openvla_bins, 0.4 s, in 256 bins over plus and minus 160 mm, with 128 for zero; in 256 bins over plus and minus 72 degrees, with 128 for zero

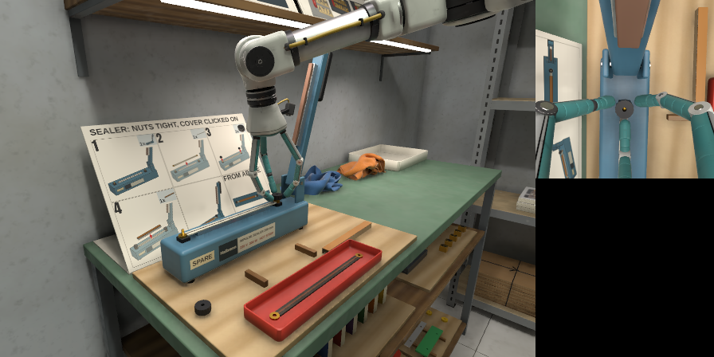R 21 32 733, 15 90 41, 30 36 -88, 29, tips 0 -21 200, 19 10 199, -18 11 199. Camera 342, 0 -96 -28

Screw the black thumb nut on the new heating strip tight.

128 131 128 123 97 114 42 128 128 128 128 128 128 128 128 128
